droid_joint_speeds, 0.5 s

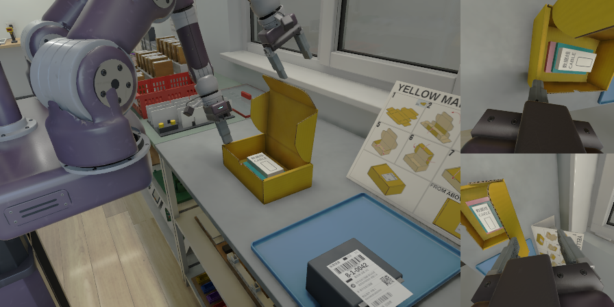R joints -26 49 -4 74 -28 45 -39, 615 -1 1103, 42 -17 -89, 89 -10 44, 80. L joints 3 50 20 97 75 19 -83, 469 141 870, 14 -31 -94, -16 -94 29, 0. Torso joints 790. Base. Camera -6 -657 1323, 46 75 -48, 84 -55 -6

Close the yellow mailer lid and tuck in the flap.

[0.01, -0.12, 0.09, 0.23, 0.25, -0.10, -0.14, 0.15, 0.00, 0.00, 0.00, 0.00, 0.00, 0.00, 0.00, 1.00, 0.000, 0.000, 0.000, 0.000]
